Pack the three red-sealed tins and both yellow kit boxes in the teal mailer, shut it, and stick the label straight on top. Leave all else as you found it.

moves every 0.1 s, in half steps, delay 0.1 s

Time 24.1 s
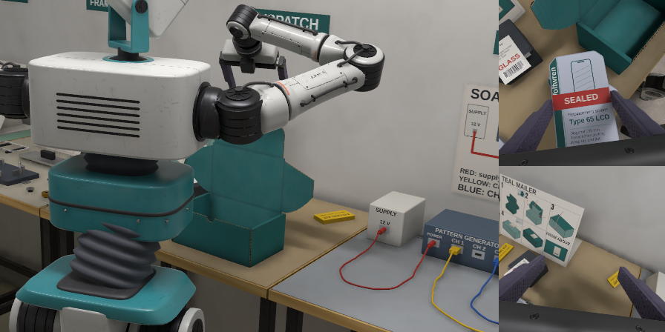C517 R511581696518570569597500475128e563551614 L441644680539592506516499401099e340574668

L564484449504536500500
L568488450504536498500
L572492452504536498500e569498532
L578496453502536500500e581496533
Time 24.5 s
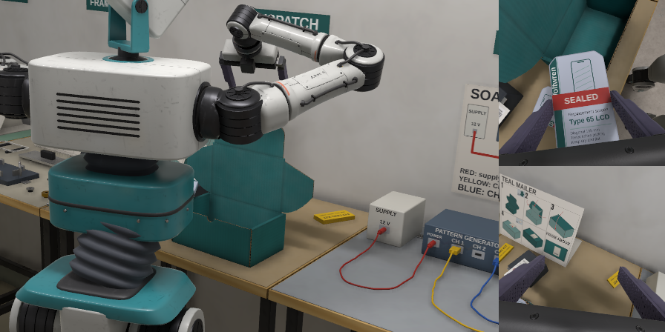C517 R511581696518570569597500475128e563551614 L456641669540592497488502401099e354574676

L583498455502536500500e591502529
L589504459500536500500e598506524
L593508462500536498500e602506518
L596510468498534498500
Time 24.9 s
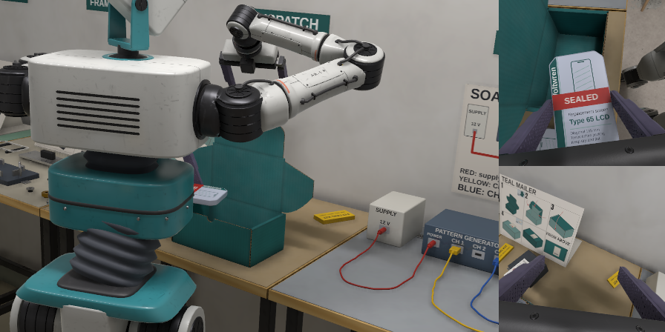C517 R511581696518571569597500475128e563552614 L476643659537592486460502408099e377575681

L594508474498532500500
L577510480496526500500
L553508486498516498500
L528504494500508498500
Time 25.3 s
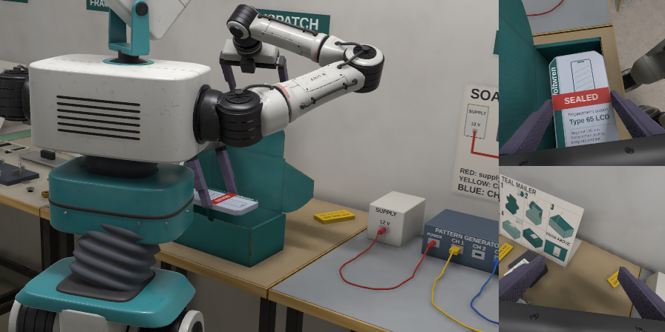C517 R511581696518570569597500475128e563552614 L493645655533591477443500418099e396579681

hold
hold
hold
hold
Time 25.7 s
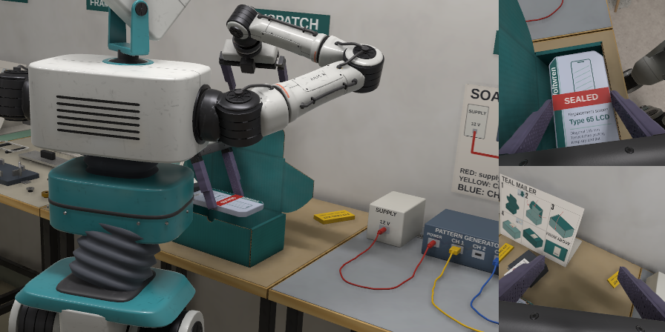C517 R511581696518570569597500475128e563552614 L494645654533591477442500419099e397579680

hold
L505524508
L511548515
L509562511
L504568506
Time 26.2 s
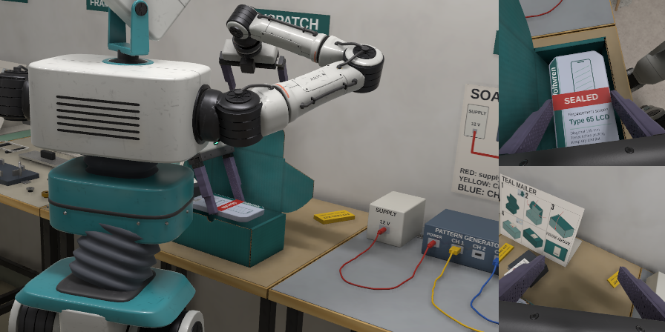C517 R511581696518571569597500475128e563552614 L495652657533591476442500419099e398584679

L502570502
L500568502e505528494
L500560502
L500548502500500500510
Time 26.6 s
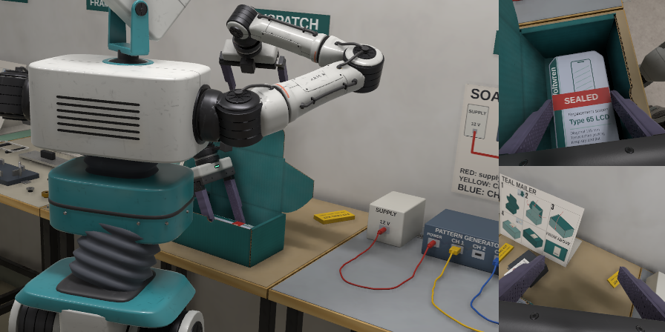C517 R511581696518571569597500475128e563552614 L495665657533591476442500419099e399590678

L500528500500500500505
hold
hold
hold
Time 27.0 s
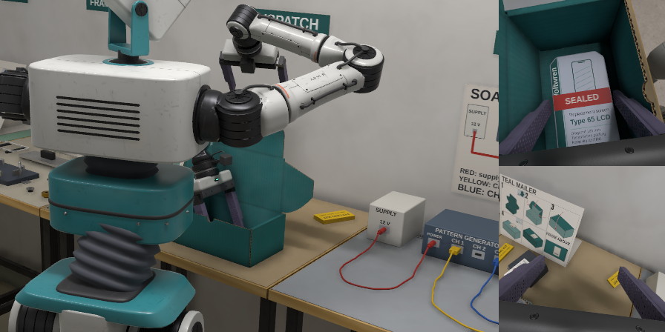C517 R511581696518570569597500475128e563552614 L496672657533591476442500419108e400594677

hold
hold
hold
L500472500
L500442500
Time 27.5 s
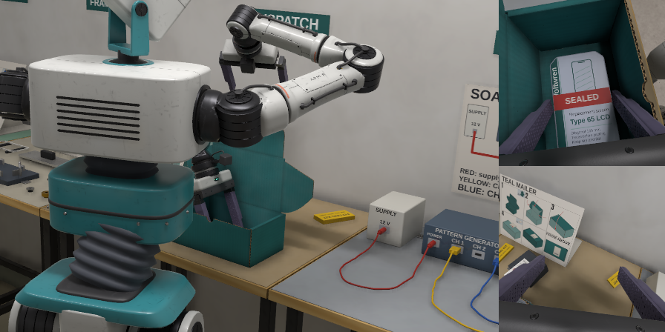C517 R511581696518570569597500475128e563552614 L495672657533591476442500419104e400592677

L498418498
L496406496
L483404493500496500500e481446512
L467410491498490500500e461442513
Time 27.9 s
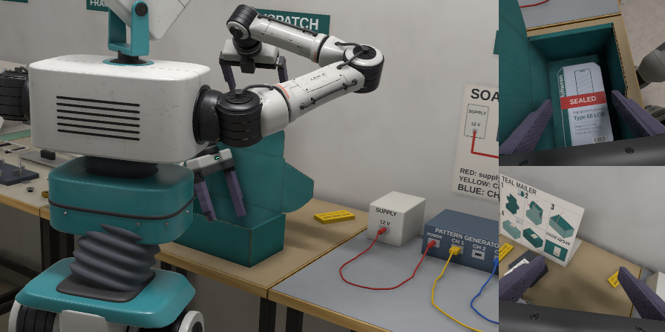C517 R511581696518570569597500475128e563552614 L495653657533591477442501418104e397582680

L444428501498480498500
R496498498 L423448512498470498500
R475498484496500502500 L414464525498466498500
R451500468492500505500 L414478533498466498522
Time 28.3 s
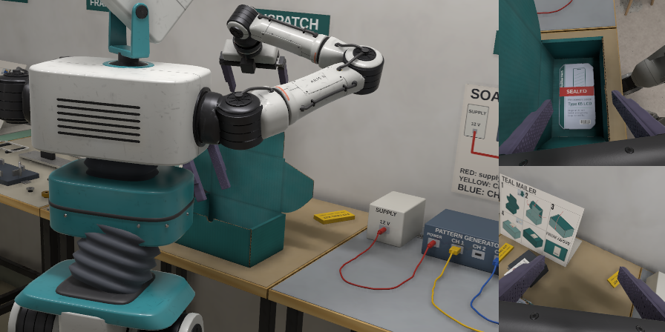C517 R510581695517571568597500475128e562552615 L481638658539591483458501409104e378574682

R432504455491500507500e468472531 L415488541498464496500
R417510449487502509500e461468537 L416496549498464496500
R411522447485502509500 L418506553498466496500
R412538453485502507500 L421512559500466496500
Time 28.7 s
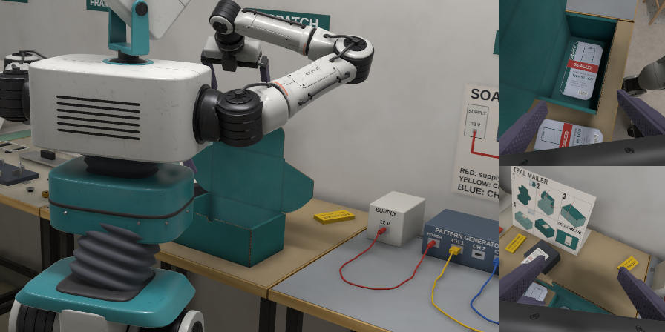C517 R496582687514576563597504474128e556547621 L465635666544589492481501402126e360573678

R417552465485504507500 L421514563500466498500
R423564472484506505500 L419518563500466498500
R430574482486506503500 L419520565502464496500
R435580489488506503500 L421522565502464496500e436502449
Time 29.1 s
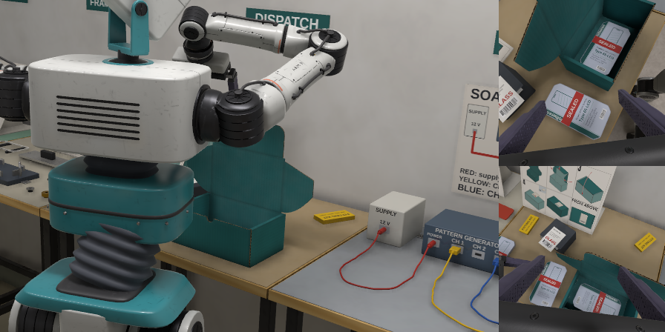C517 R478593678512583554595505470128e544547632 L447638680548588504508501400126e340575668

R441586495490506503500 L421522565502466496500
R446588500490508503500 L419520567502466496500
R448590504492508501500e443536535 L417522563502464496500
R450590506492508501500e442540531 L417520561502464496500
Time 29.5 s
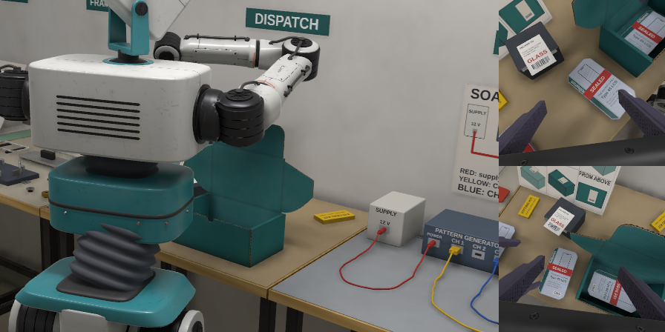C517 R463614677514588545593503463128e527555644 L427644696548586520537501407126e324577654

R452590508492510501500e442544527 L416516557502464498500
R453588510494512500500 L416514555504464498500
R451586510496512500500 L414512551504466496500
R451582510496512500500 L414508549502466496500
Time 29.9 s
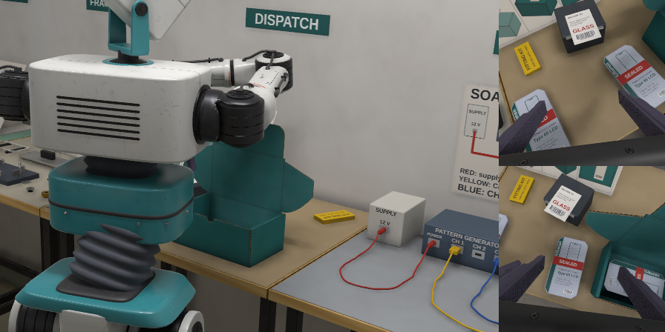C517 R454632679518590539590501456128e516563649 L410647707543584532559501419126e318577646

R460566507496510502500 L415504545502464498500
R472544504498508502500 L417502539502466498500
R486522501 L432500530502474498500
R494506500 L451500520502482500500
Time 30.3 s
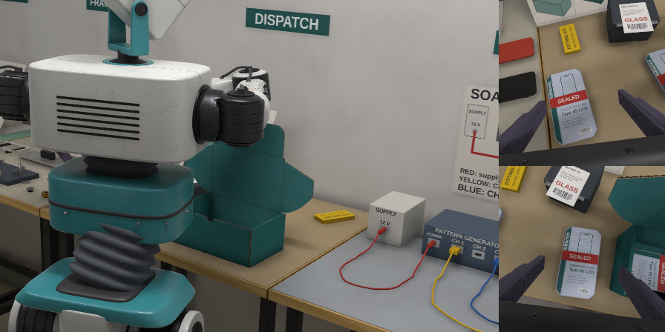C517 R445646680521591535586500449128e505572651 L392648717536583544578500437126e314576638

R500500502 L477500510502490500500
L492500505500496500500
L500500500
hold
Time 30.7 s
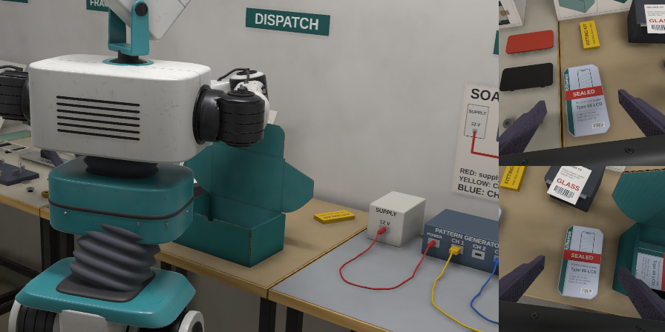C517 R444647681521591535586500449128e504573651 L385648720532582548583500444126e312576635

hold
hold
R504522504
R507544509500502500500e498516500
R509564513 Le498496500
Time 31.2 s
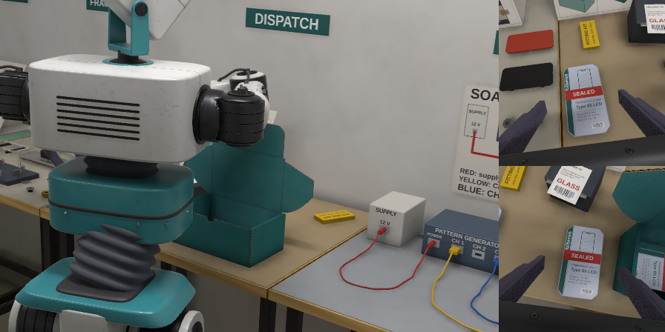C517 R445649681521591535586500449128e504574651 L385648720532582547583500444126e312576636

R511572517
R511572515
R509564513
R507548511500500500500
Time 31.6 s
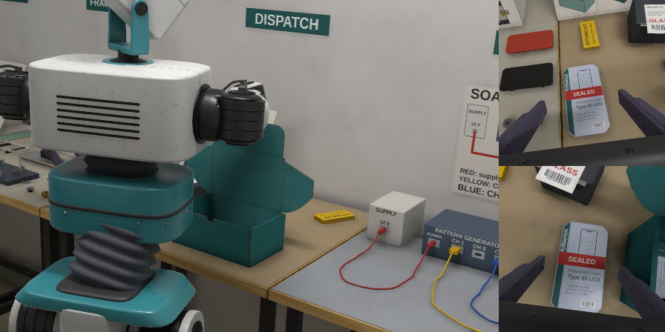C517 R447666685521591535585500448128e504583651 L385648720532582547583500444126e313575636

R505536510500500500460
R502524506500500500460
R500512502500500500460
R500504500500500500460
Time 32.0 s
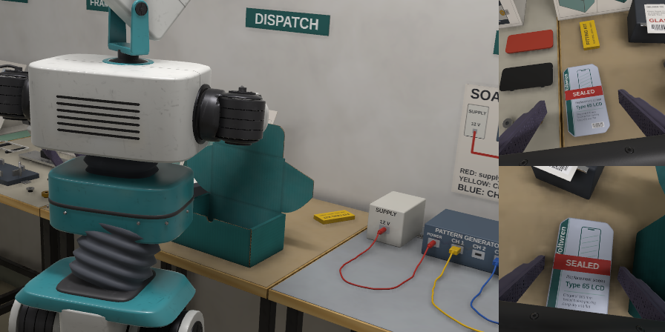C517 R448673686522591535585499448109e503586650 L385648720532582547583500444126e313575636

R500500500500500502460
R500500500500500502490
R500502500500500500490
R500502500500500500490
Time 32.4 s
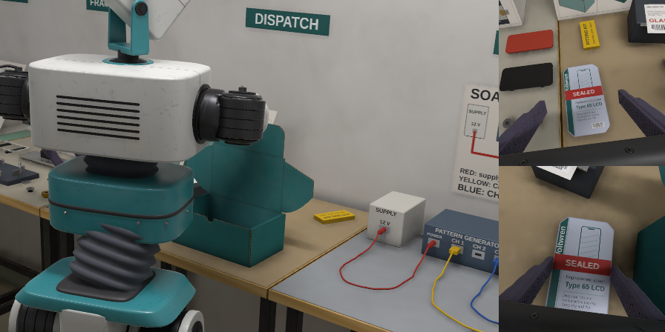C517 R448673686521591535585500448099e503586650 L385648720532582547583500444126e312575636

hold
hold
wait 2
R498472500500496502500
R494444499500490502500
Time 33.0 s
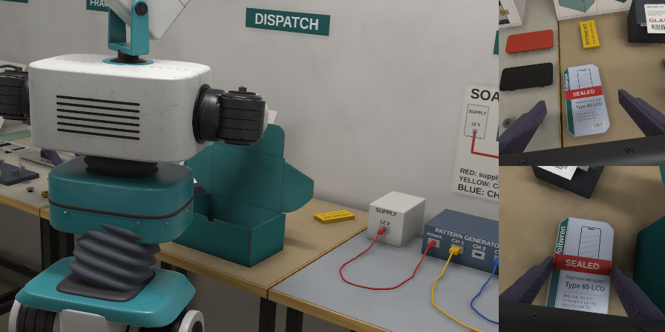C517 R448671686521591535586500449099e504585650 L385648720532582547583500444126e313575636

R488426497502480502500e518452504
R481424492502470502500e522448502
R481428492502464500500e524452500 Le500502502
R485438491500462500500e528458498 Le500508500
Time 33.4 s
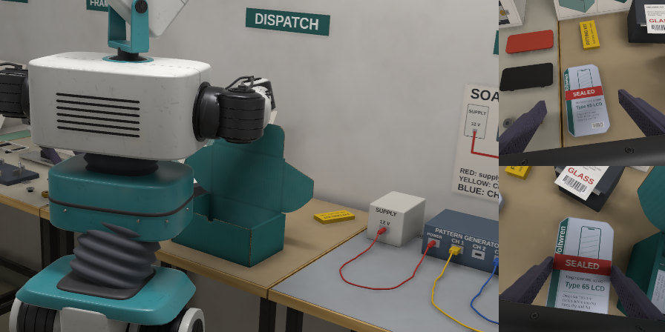C517 R445655685511591540595502468099e509575651 L385648720532582547583500444126e313575636

R493444489500464502500e538462495
R499448486500464502500
R505460484500464500500
R511468483498464500500
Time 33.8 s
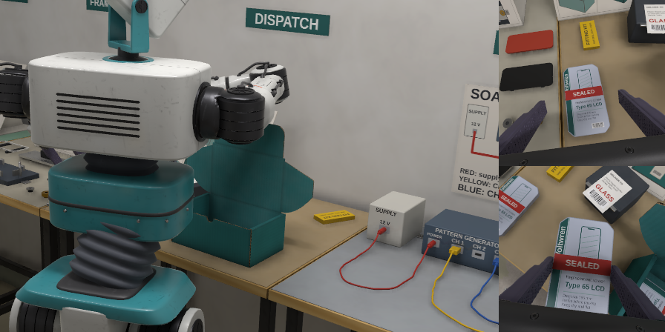C517 R444645682500591541600503493099e516569650 L385648720532582547583500444126e313574636

R517472483498464500500
R524478480498464500500
R532484475498464500500
R540490475500464498500
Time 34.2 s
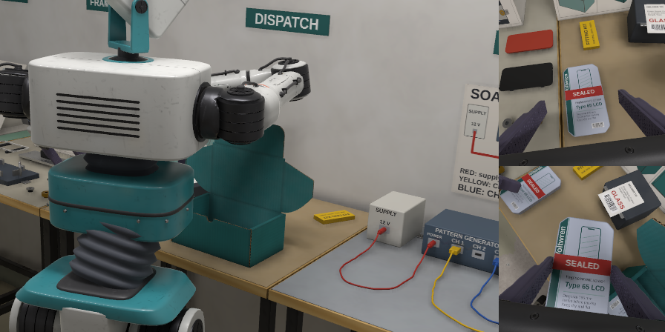C517 R448639678489591539598503521099e528565646 L385648720532582547583500444126e313574636

R548496472500464498500
R556502469498464498500
R563506467500464498500e581498441
R571510464500464498500e581500431
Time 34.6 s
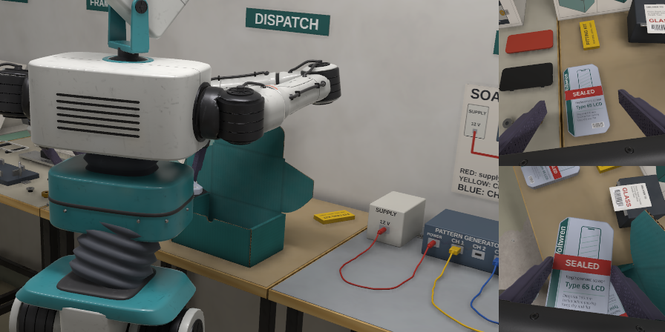C517 R461639670478592533586502551099e549564633 L385648720532582547583500444126e313575636

R579512461500464498500e585506417
R587514459500464498500e584508403
R591518456502466498500e575512393
R587516459502468500500e565512388
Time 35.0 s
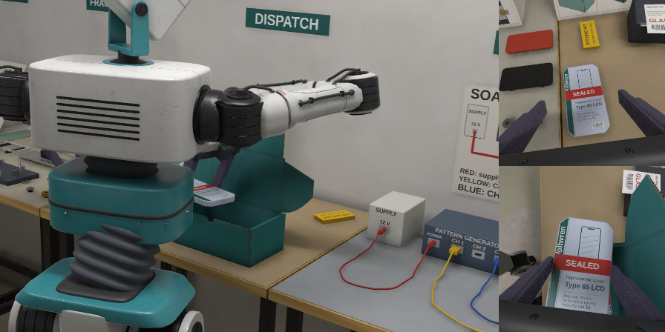C517 R480642661470591527569501572099e567567612 L385648720532582547583500444126e312576636

R571514466502474500500
R552510476502482498500
R527506488
hold
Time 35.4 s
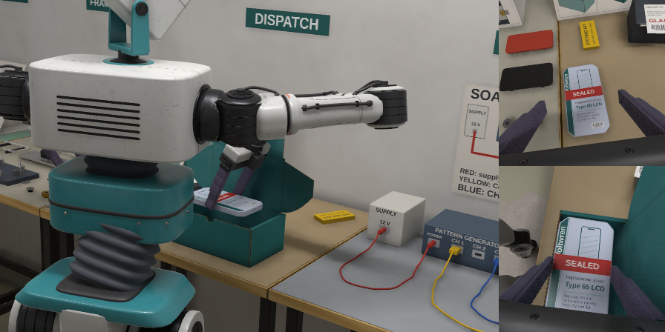C517 R492645656467591524558500581099e574569596 L385648720532582547583500444126e313575636

hold
hold
R507520507 L507520507
R511542515 L511542515
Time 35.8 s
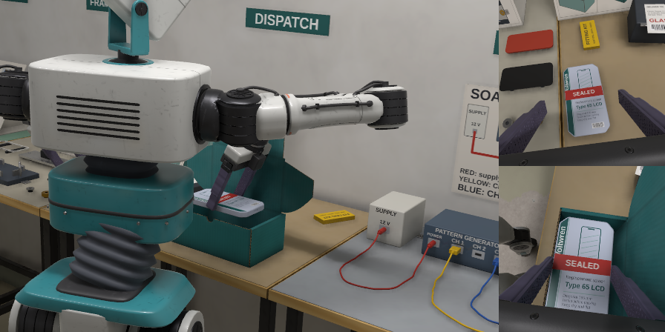C517 R492646656467591524558500581099e574569597 L386650721532582547583500444126e313576637

R509554515 L516562521500498500500
R505558510 L518570523
R502560504 L518566521
R502560502 L514558519
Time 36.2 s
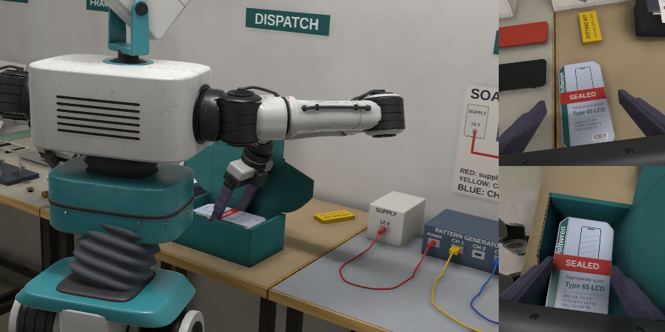C517 R494659658467591524558500581099e573575599 L389664725532582547584500445126e318580645

R502552500e495514512 L509546515
R502542500500500500510e495512510 L507536511500498500460
R502522502500500500505 L505522508500498500460
L502510504502500500460
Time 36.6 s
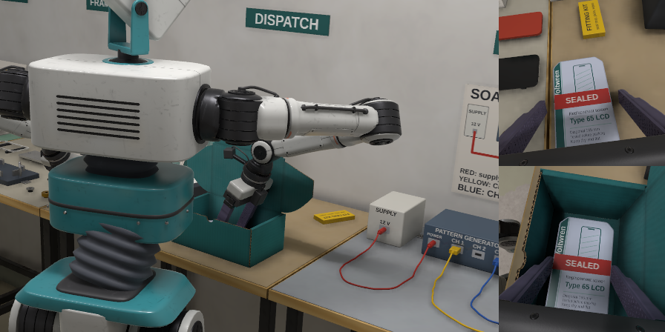C517 R494669659467591523558500581099e572578601 L391672728531582548584499446126e321583649

hold
L500500500
L500500500500500502460
L500500500500500502490
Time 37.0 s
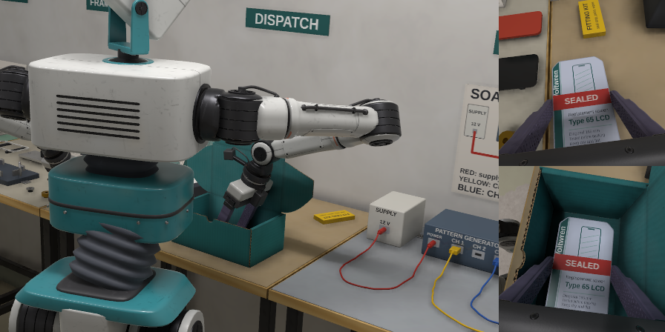C517 R494669659467591524558500581099e572578601 L391673728531582548584500446099e321584649

L500502500498500500490
L500502500498500500490
hold
hold
hold
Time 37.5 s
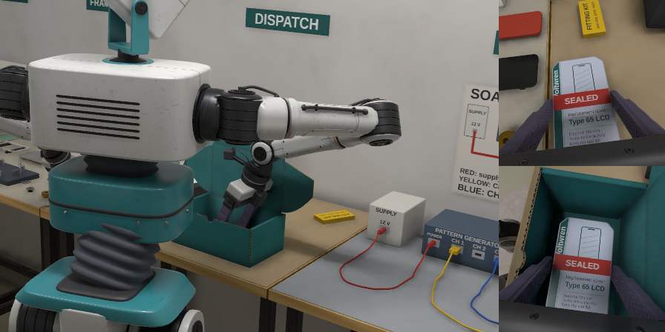C517 R494669659467591524558500581104e572578601 L391673728531582548584500446098e321584650

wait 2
R500470500 L508476495500504500500
R498436498 L519450486500510500500
R495412492 L542436472500520500500
R493400489 L563440457498530500500
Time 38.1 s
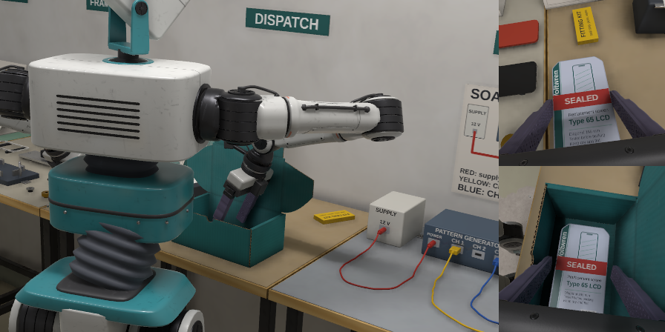C517 R494659658467591524558500581104e573575600 L394666726534582546581500441098e320582648

R493394483498506500500e503456482 L572444448498536500500
R490394479494514502500e503454482 L572448444498536500500e502484506
R492394477492518503500e501456482 L569450440498536498500e507482507
R494394476492520503500 L571452436498536498500
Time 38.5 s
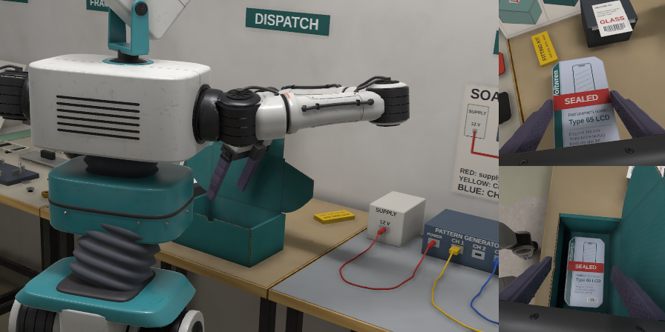C517 R492633654468592524565503576104e575564594 L411652713546583533560499420098e321578649

R501394482492524503500 L571456434496536498500
R505392490492526503500 L571460434496536498500
R514392497492530503500 L571466432496536498500
R521396506494532500500e491454493 L572470430496536498500
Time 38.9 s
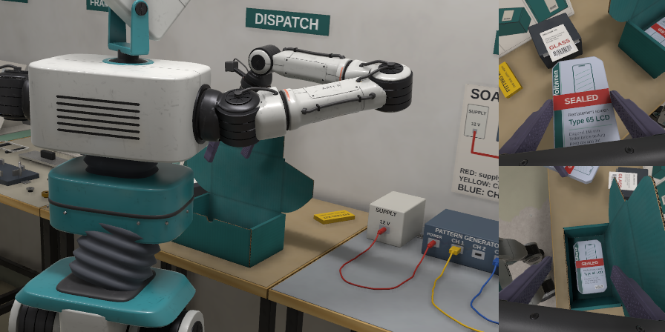C517 R493609651472592526579507561104e574556591 L427644697553583517535496407098e324577654

R532404519494534500500e488456497 L574474428496536498500
R541412531496538500481e488464501 L574480430498536498500e540494541
R550428542498538500500e488472505 L577486431498536496500e548496544
R556446552498538498500 L579490433498534496500e554500546
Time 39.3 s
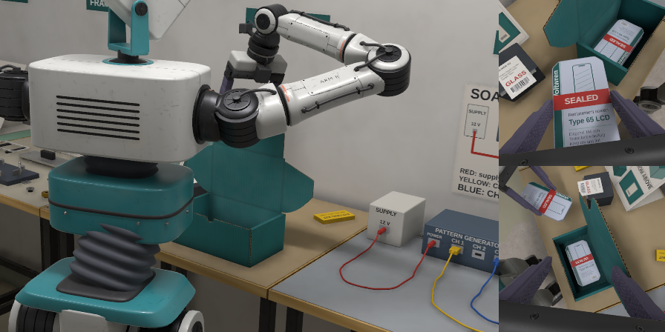C517 R501591656478593530591509540104e572549590 L442640684556583502511494401098e330576661

R563464559500538496500 L581496435498534498500
R566478565501538494500 L583500441500536498500
R568492569503538494500 L584504445502536498500
R570506572503538494500 L586508449502536498500
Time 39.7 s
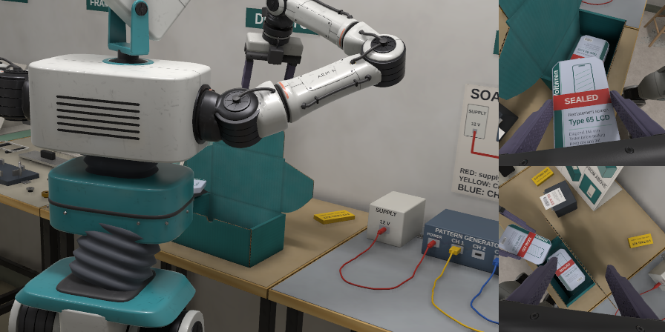C517 R515584669490594534599506512085e570545593 L460639669555582486484494402098e345577672

R572520572505538494500e494498519 L589510455502534498500e597510536
R572530572507536493500e494498519 L589512459504534498500e601510530
R570540570507536493500 L589514463506534496500e604516520
R568550569507538493500 L588516469506532496500e603516512
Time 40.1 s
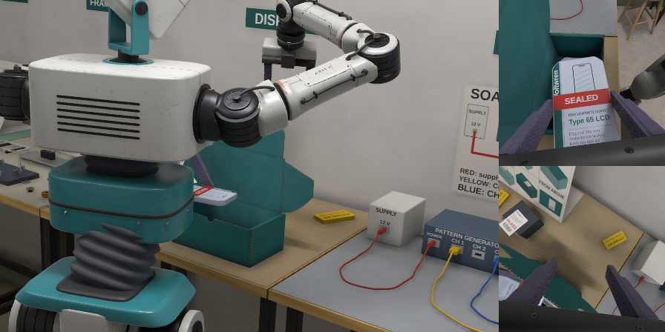C517 R531588685504593537599502483085e568544598 L479642659550582473457496410098e368580680

R564558567507538491500 L570512478506526496500
R561566561507536491500 L547510484504518498500
R557574556509536491500 L523504492
R552580550509536493500
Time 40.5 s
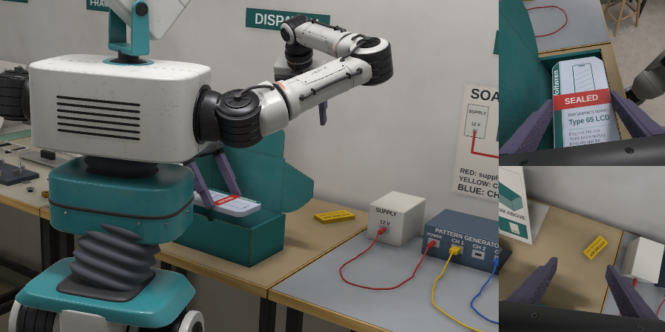C517 R545602699520591537590498456085e566547606 L493645654546582466442499419098e386583681

R548586544509536493500e485522539
R543590539509536493500
R537596531509536493500
R532602523509536493500
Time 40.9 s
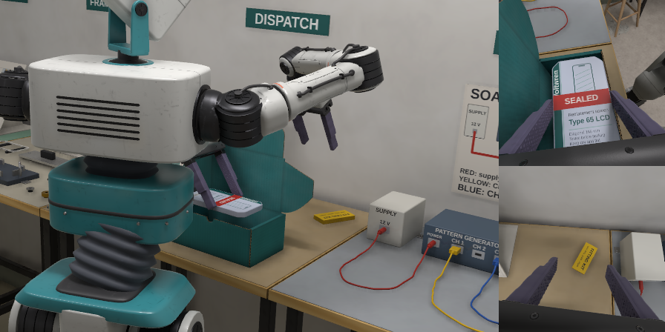C517 R557624709537586534571497430085e562555617 L493644654547582467442500418098e387583681

R525604516509534493500e478544544
R519602508509532493500e474544544
R512584503508528495500e477538534
R506560501506520498500
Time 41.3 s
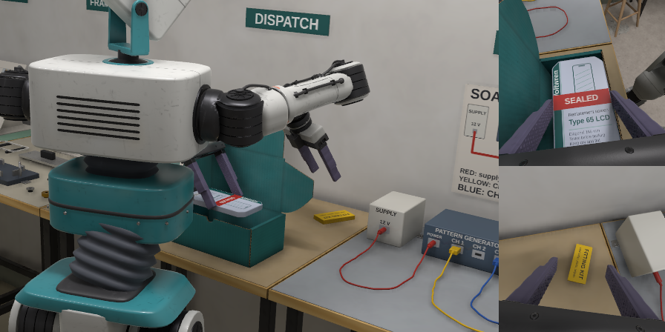C517 R561643711548583529553499415085e557562625 L493644654547582467442500418098e387583681

R502530502
R500510500
R500502498500500500500
hold
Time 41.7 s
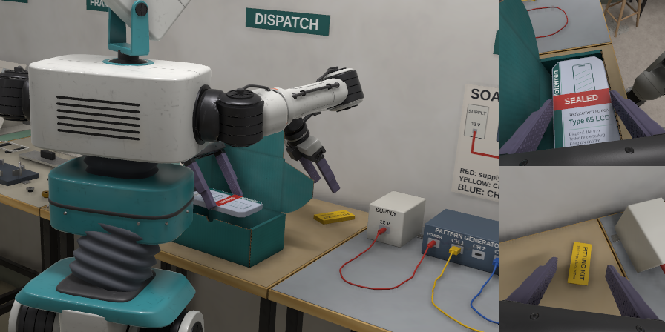C517 R562648711551582527547500412085e555566628 L493644654547582467442500418098e387583681

R500504500 L500502502
R506520505 L505516508
R515538509 L509534511
R521558510 L511546511
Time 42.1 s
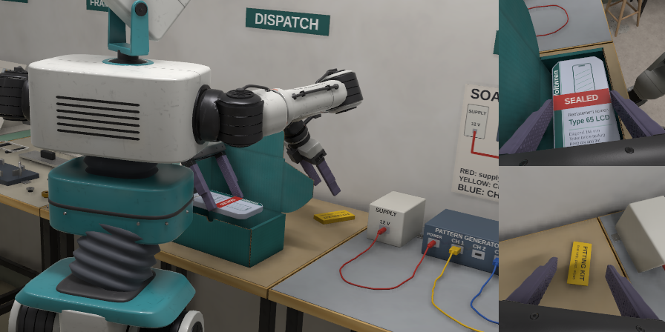C517 R564653712551582527547500412085e554569629 L494648656546582466442499418098e388586681

R525568512 L509550509
R523566512 L504552506502500500500
R521558512e485532511 L500552504
R517546509e487524509 L500544502
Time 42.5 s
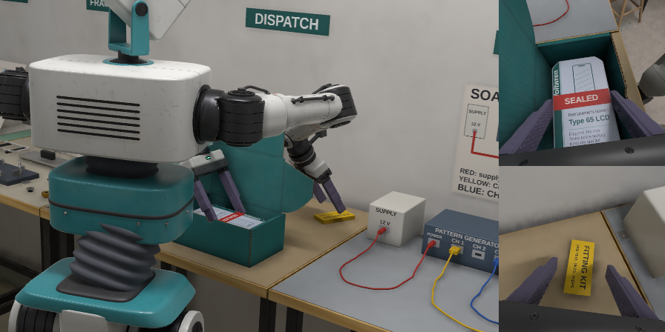C517 R568666714551582527547500412085e552576631 L496658657546582467442500419098e390591679

R513534507502500500460e489520509 L500534500500500500510
R508520503502500500460 L500518500500500500505
R502510502500500500460
hold
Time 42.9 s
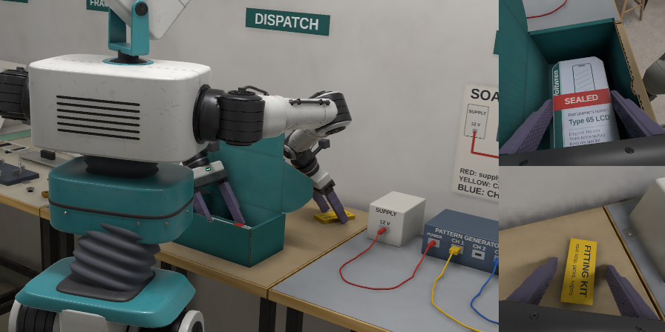C517 R571672715551582527547500412083e550581633 L496664657547582467442500419098e390595678

R500502502500500500460
R502500500500500500460
R500502500500500500490
R500502500500500500490
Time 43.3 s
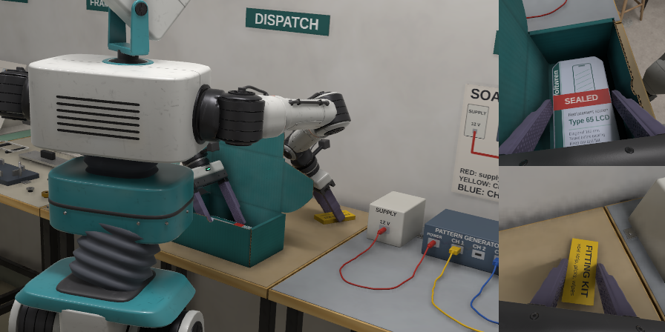C517 R571673716551582527547500412048e550581633 L496664657547582467442500419103e390595678

R500500500500500500490
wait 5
R500472496500496500500 L500472500
R497440492500492502500 L498442498e495462510
R493416485498480504500 L491418493
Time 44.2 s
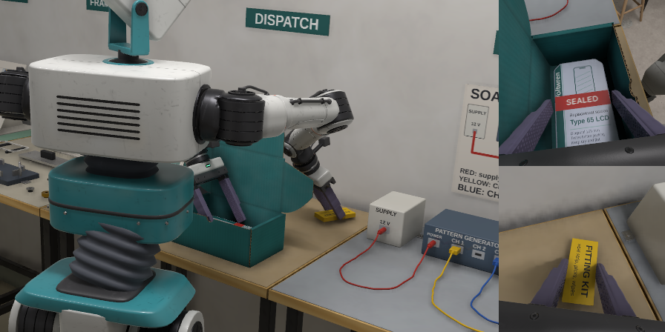C517 R571666715549582529550500413048e553577630 L495658657547582467442500418103e390591679

R488406475494470504500 L481408492500496500500
R484402471495464506500e551440438 L460418507500484500500
R479402470495464506500e545442432 L440438527500472500500
R475404468495464506500e539456433 L431452540498466498500
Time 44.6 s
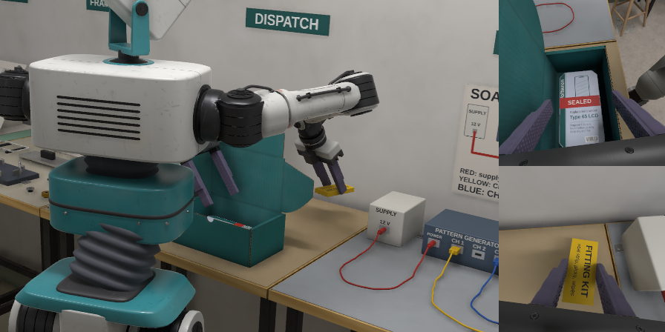C517 R567645709538585537570500429048e564564616 L487641659551582473453501412103e378580681

R471406464494464504500e533462433 L429464544498464498500
R467408461494464504500e528468431 L430476550498464498500
R462408459497462506500e523474436 L430484556498466498481
R456412455496462504500 L433492560500466500500
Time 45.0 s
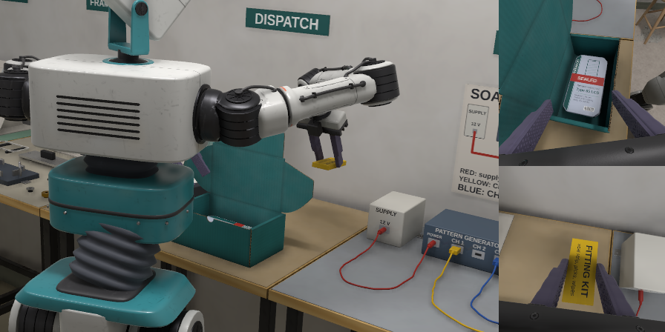C517 R561627701525587543585501448048e570558605 L473635669557581486476500403103e362576679

R452414454496464504500 L433498564500464500500
R448418452494464504500 L434504570500464498500
R442422451494464504500 L436508576500466498500e439498467
R438426449496464502500 L438514579500466498500e451496470
